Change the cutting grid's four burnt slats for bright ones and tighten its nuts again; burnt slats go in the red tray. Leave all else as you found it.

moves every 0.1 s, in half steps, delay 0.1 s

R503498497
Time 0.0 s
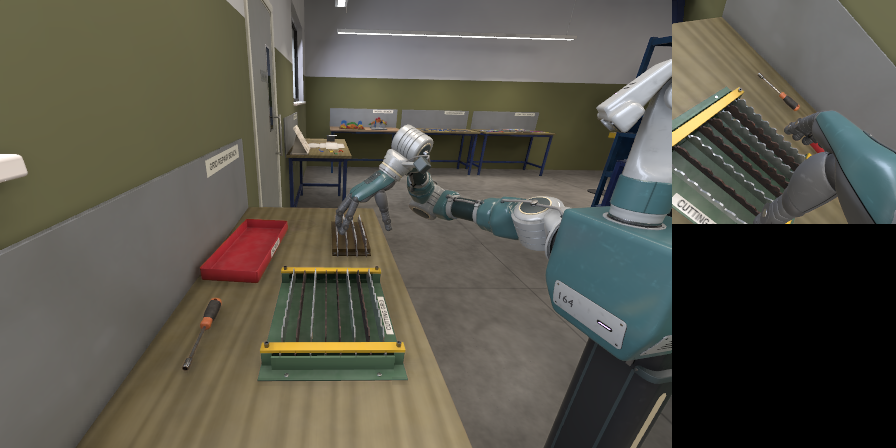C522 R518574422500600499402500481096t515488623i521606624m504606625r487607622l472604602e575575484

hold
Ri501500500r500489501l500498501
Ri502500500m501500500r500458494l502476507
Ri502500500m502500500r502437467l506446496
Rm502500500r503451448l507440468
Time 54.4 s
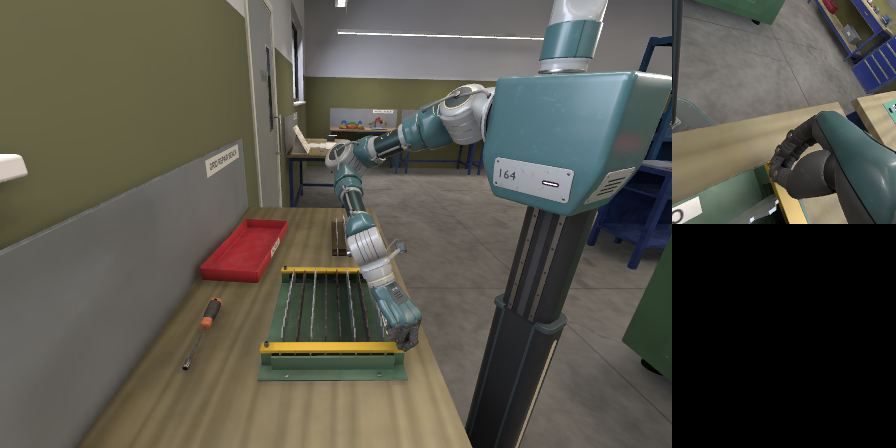C522 R538623384500600501578501437000t519541624i523550623m506556625r491540558l479541552e506543470

R502498491501392498500t492512495i500500501r499501499l500501499e456510409
R502498491502390499500e460510399
R503496491502388499500e467510395
R506496492501388498500t491511495r500502499e474508393
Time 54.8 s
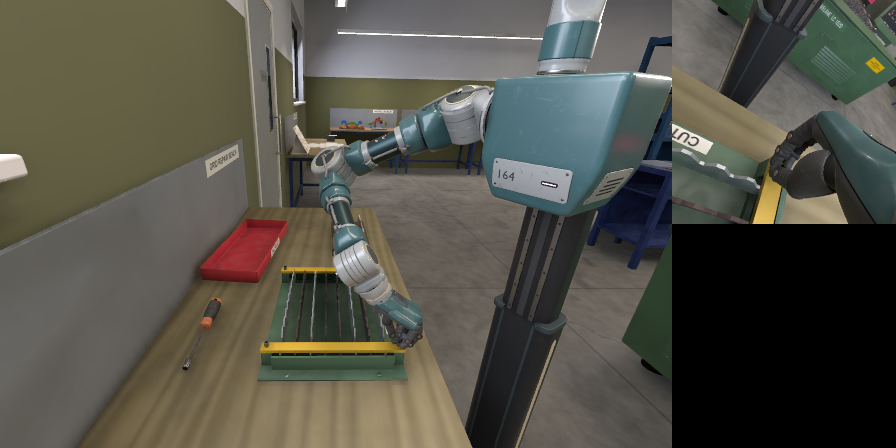C522 R537623384500600500597500523000t519541624i523551624m506557625r490541557l478542551e498545450

R508498491501388498500e481502393
R508498493502388499500
R508498493502388499500
R509498495502388499500
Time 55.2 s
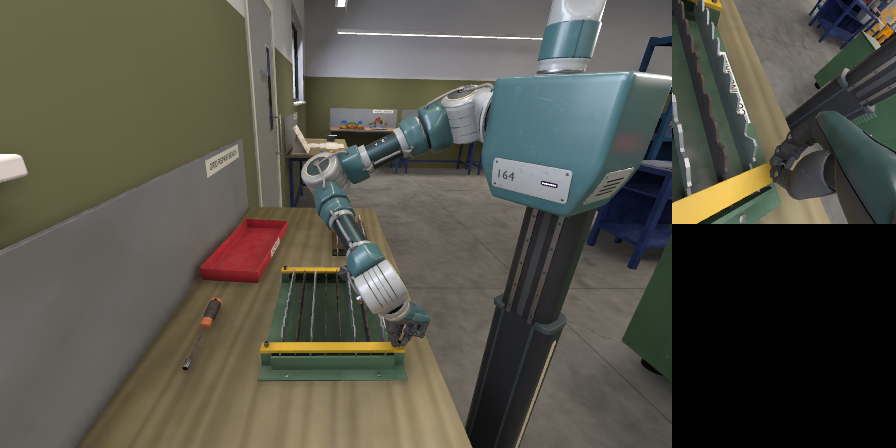C522 R537623383500600500558500581000t518541624i523551624m506557625r490543556l478542551e495545428

R510498497502388499500e501488412
R510498497502388499500
R510498499504388499500
R508498500504388501500
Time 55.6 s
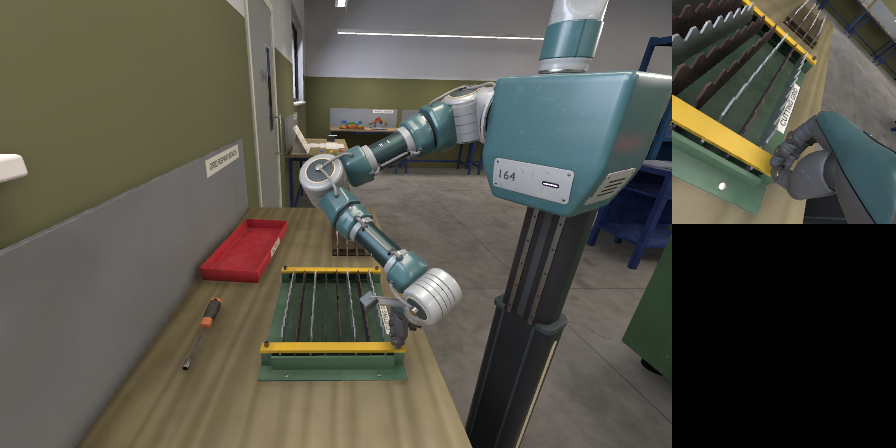C522 R537623382500600500480500598000t517541624i523551624m506558625r490543556l478542551e495542411

R507498502502394501500
R507498502502406499500
R505498503502434499500
R505498503502468501500
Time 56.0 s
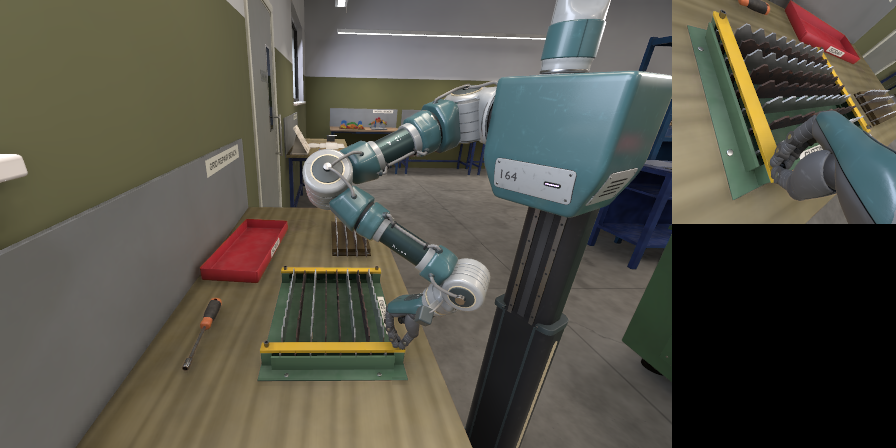C522 R538623382501600500424501565000t516540624i523550624m506558625r490543556l478542551e496538401

hold
hold
R502500499500500500500i500501500m500491496
hold
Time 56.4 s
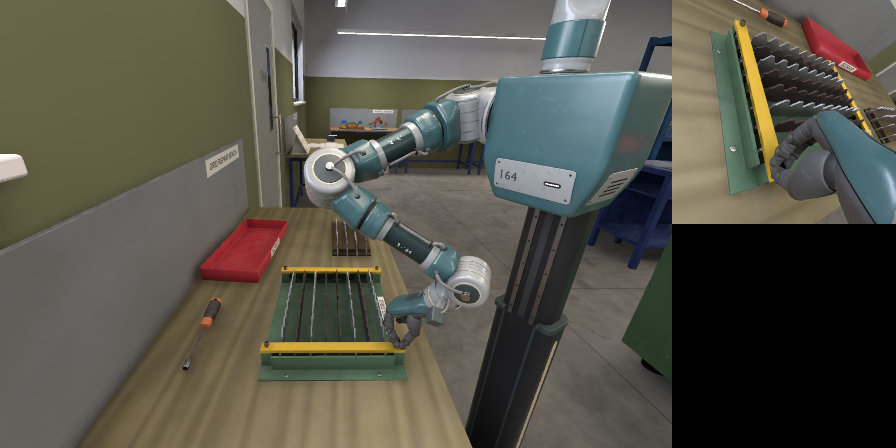C522 R538624382500600500422500562000t516540624i523550624m506558625r490543556l478542551e497537400

hold
Ri499497499
hold
hold
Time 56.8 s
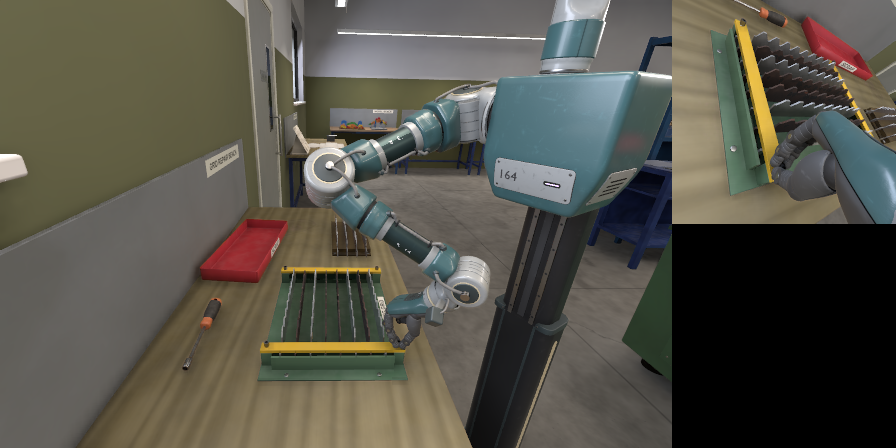C522 R538624382500600500422500562000t515540624i523550624m507558625r490543556l478542551e496537400

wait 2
Rt496512496i500500499
R504498501t498506498i500501500m500496498
R505498503t500500499i500500501m500501500
R504498501500502500500t500499500i500501501
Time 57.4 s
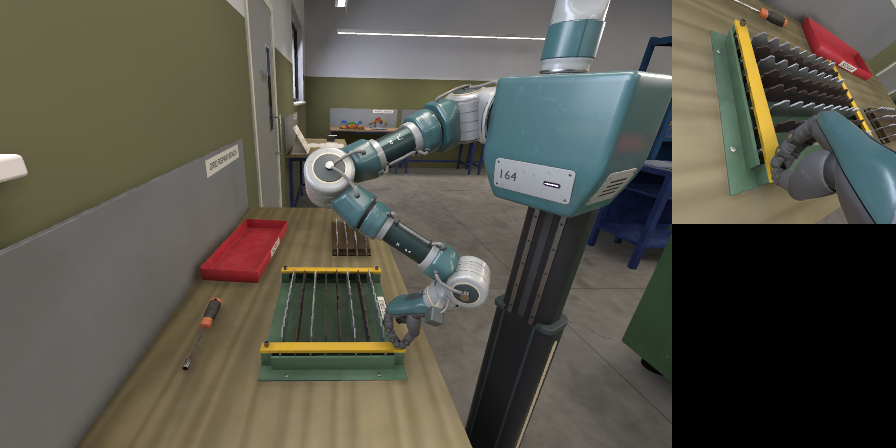C522 R538623382500600500422500562001t515538624i523550624m507559626r490543556l478542551e496537400

R504498501t500499500i500502500m500501500
R504498501501504502500t499498500i500503500m500502500
R504498501501510502500t499497500i500504500m500503500
R504498501500536500500t500492500i501513501m500507500r500498504l500500502
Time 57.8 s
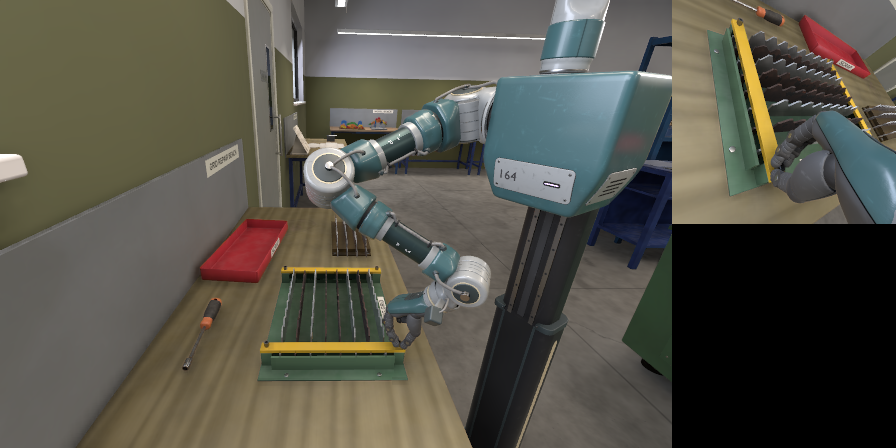C522 R538623382500600500426500568007t514535624i523553624m507562626r490543556l478542551e496538401

R502498501498566501500i501515501m500504500r500499504l500499503
R502500501498590501500i501515501m499502500r500497504l501497504
R502500499498604501500i500504501r500499505l501498505
R501500498498608501500i500499500l500500503
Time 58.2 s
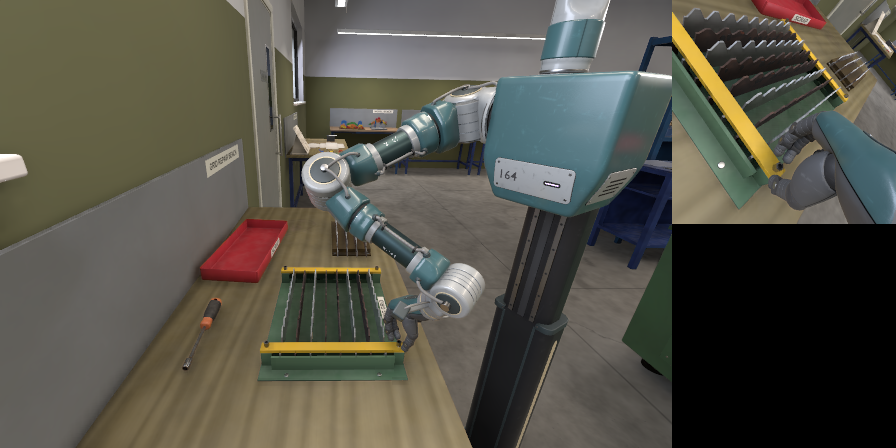C522 R538623383500600500477500597022t515529624i524568625m506565626r490540562l479539556e496542411

R501500498498608501500r500501503l500500503
R502500499498606501500i500498500r500500502
R501500502498606501500r500500502
R502500501498606501500l500500501
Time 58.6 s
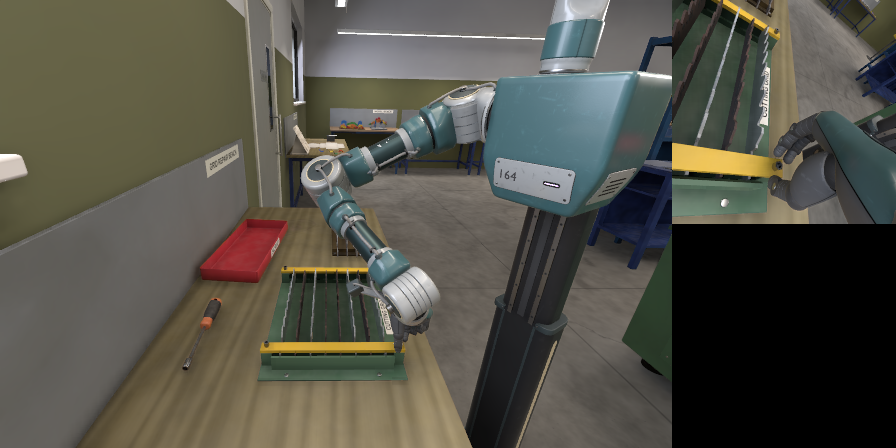C522 R538623383500600500554500584021t515529624i524565625m506565626r490540565l478539559e495546427

R502500499498608501500e506500592
R502500499498608501500
R502500499499606502500
R504500501499606502500
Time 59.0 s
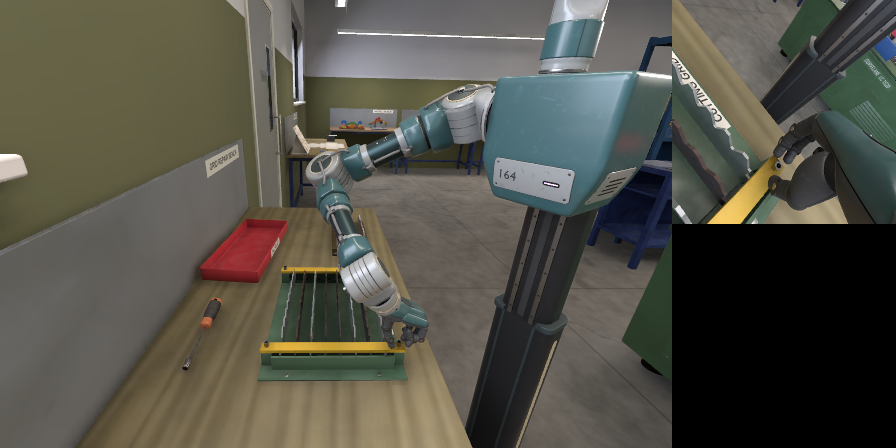C522 R537623383500600501600500509021t515529624i524565625m506565626r490540566l478539559e498546448

R504500501496606501500
R504500501496606501500e533482599
R504500499499606502500
R506498498499598502500
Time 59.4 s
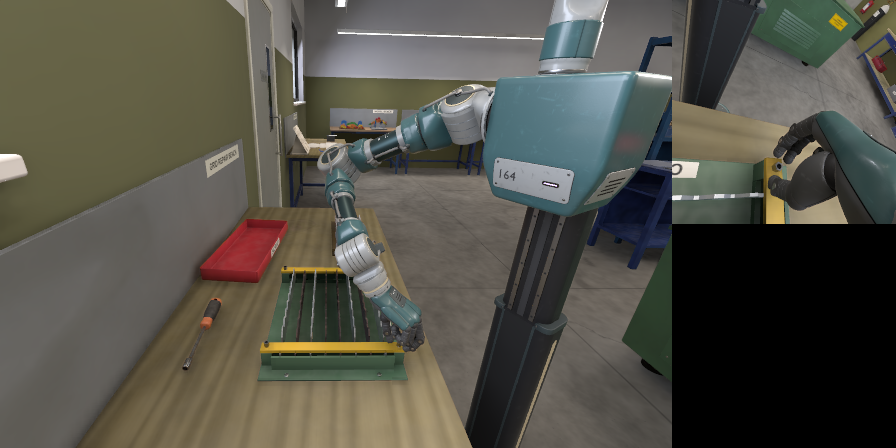C522 R537623383500600501581501442021t515529624i524565625m506565626r490540566l478539559e505543468

R508498498497590503500
R508498498497584503500
R508500498498580501500
R508500498498580501500
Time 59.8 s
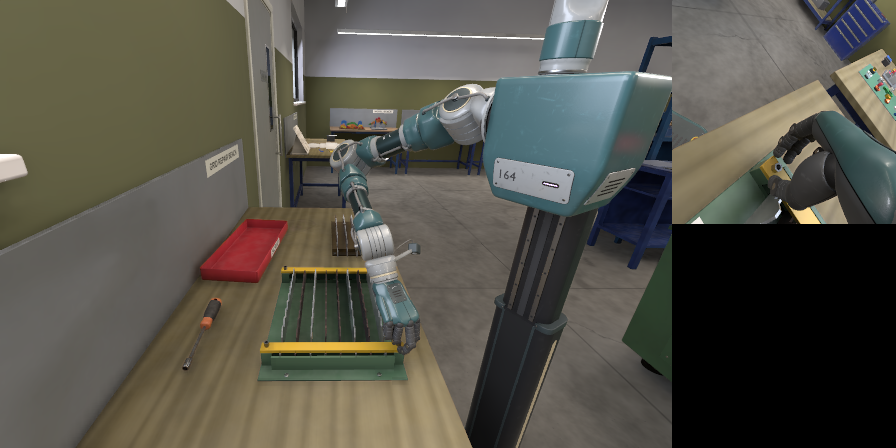C522 R537623383501600501530501404021t515529624i524565625m506565626r490540566l478539559e514544480

R508500498499584502500
R505500496499592504500
R505498494499602504500
R503498495499604504500
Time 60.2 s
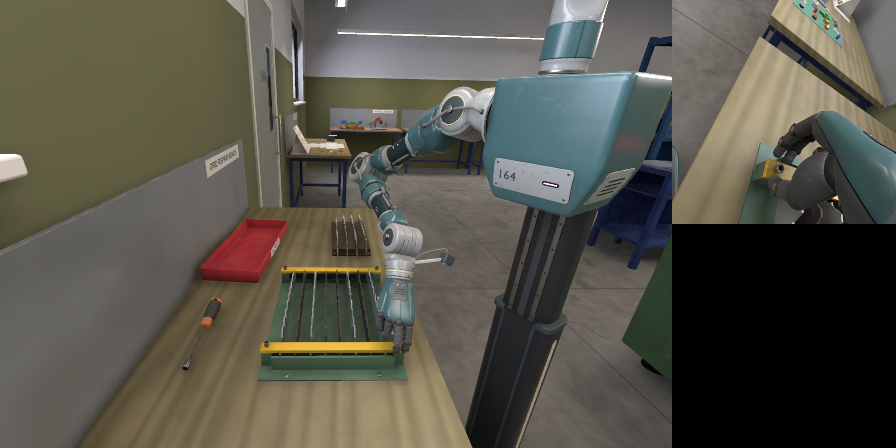C522 R537623383501600501462501408021t515529624i524565625m506565626r490540566l478539559e531557485

R501498498499600504500
R503498497499592504500
R503498497501582504500
R503500497501556502500
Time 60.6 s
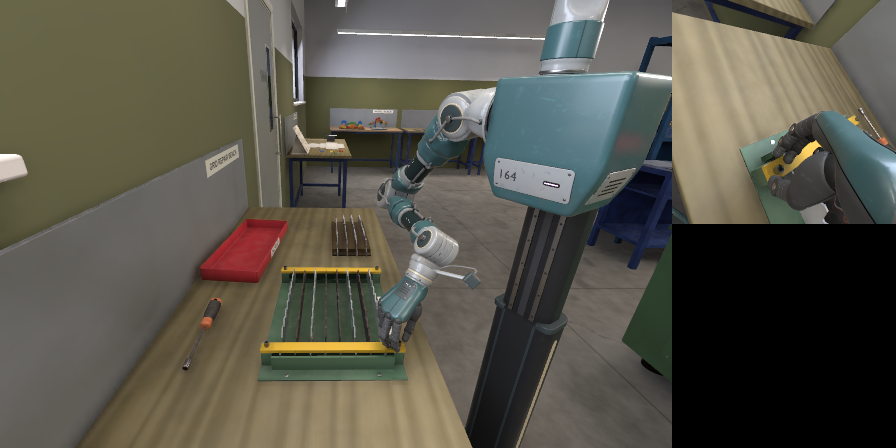C522 R537622383501600500409501458021t515529624i524565625m506565626r490540566l478539559e552574478

R503500497501524502500
hold
hold
R502500499502478499500i500499500m500498500
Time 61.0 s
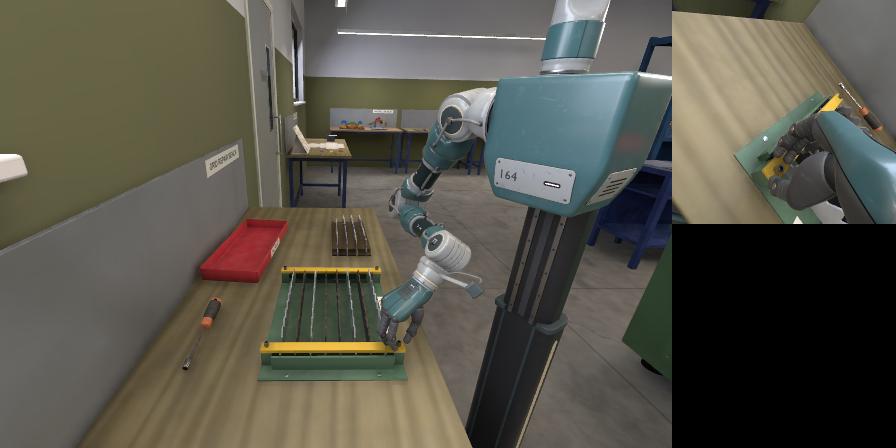C522 R537622383500600500407500463021t515529624i524565625m506565626r490540566l478539559e555576476

R502500499502456499500t500504500i500495500m500494500
R500500500500446500500e438448537
R502500499500448500500i500495500m500494500
R502500499500468500500t500503500i500495500m500494499
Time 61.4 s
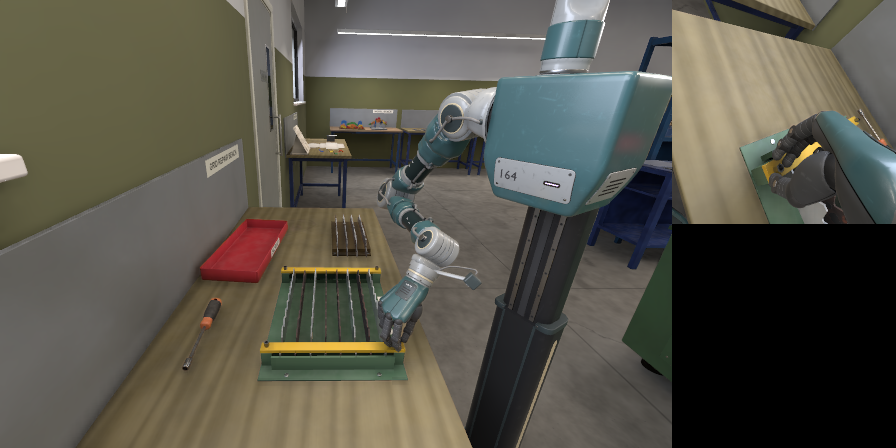C522 R537623383500600501426500433012t515532624i524560625m506559626r490540566l478539559e544568482

R503500497500488500500t500503501i500495500m500494500
R503498497500496500500t500503500i500494500m500495500
R502498499500490500500t500505500i500494500m501500500
R502500499499464498500t500502500i500499500m500498499
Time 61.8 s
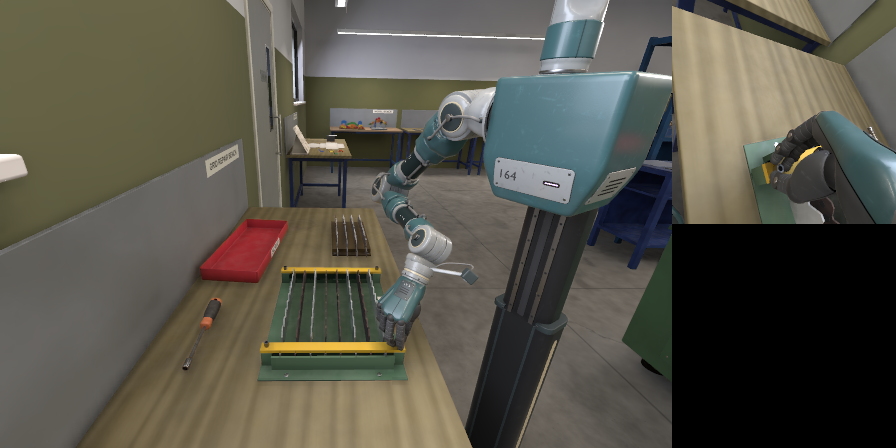C522 R537622383499600500432500427004t515535625i524553626m506555626r490540566l478539559e542565483

R501500498499434498500t500507498i499498498m500495497r500500499l501500499
R501500498501414498500t501510496i499497497m499492496r500500497l501500497
R501500498501404498500t500512496i499496498
R501498498499408498500t500513496r500500497l501500497e413430482
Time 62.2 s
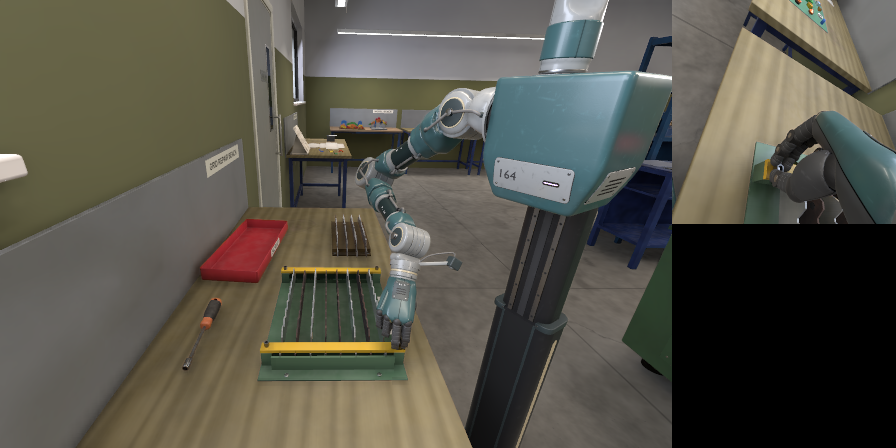C522 R537623383500600501486501401001t516536624i523552624m506553625r490540563l479539557e526552484

R501498498499416498500t500514495i499496499m500493497r500500497
R501498496499418498500m500495498l500500498
R501498496499418498500i499495498r500500497l500500498
R501498496500416500500t499513495l500500498
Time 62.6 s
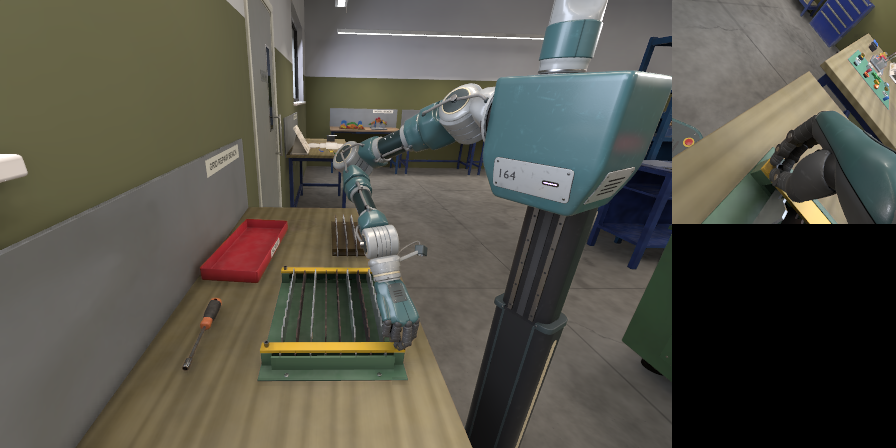C522 R537623383500600500553500415000t517538624i524553625m506551624r490540560l479539554e511542477

R501498496502414499500r500501497l500501498
R503498495501406498500
R503498495501398498500
R505498494502392499500t498512496m500497499r499501499l500501499
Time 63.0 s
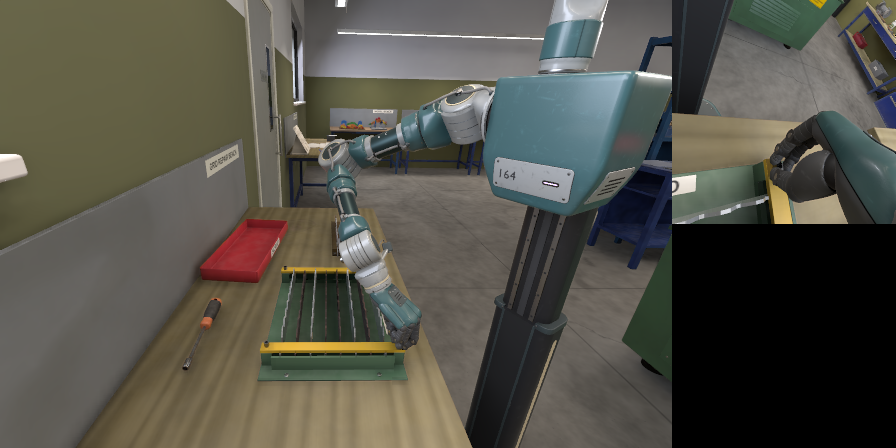C522 R537623383500600500596500470000t517538624i524554625m506551624r490541557l479540552e502542463

R505498496502390499500
R505498496502390499500e471508396
R505498496504390499500i498493497r500501499l500501499
R505498496504390501500
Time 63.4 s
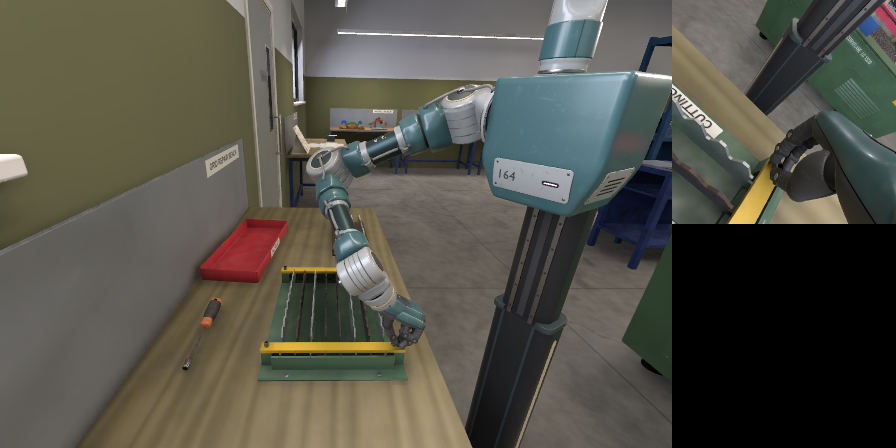C522 R537623383500600500592500540000t517538624i524554625m506551625r490542557l478542551e496544441

R506498498502390501500
R506498498502390499500e494492404
R504498499502390501500
R504498499502390501500
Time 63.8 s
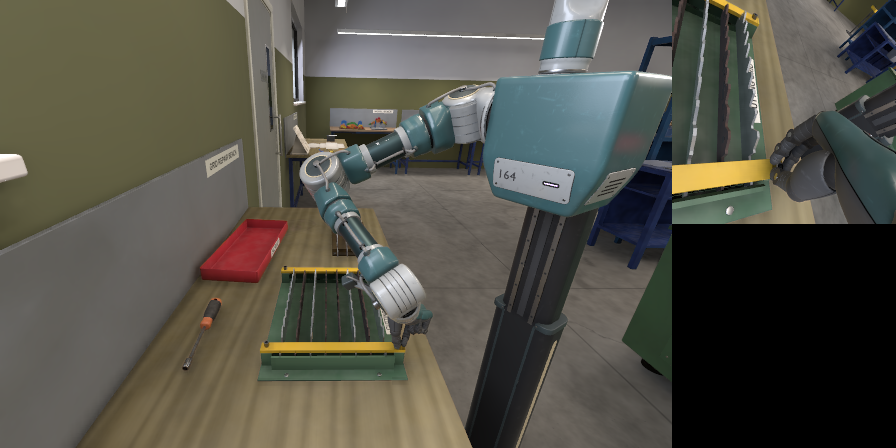C522 R538623383501600499535500594000t516539624i525554625m506551625r490542556l478542551e494543421

R504498499502390501500
R504498499502392501500
R502498499502396501500t497511496
R502498499502404501500
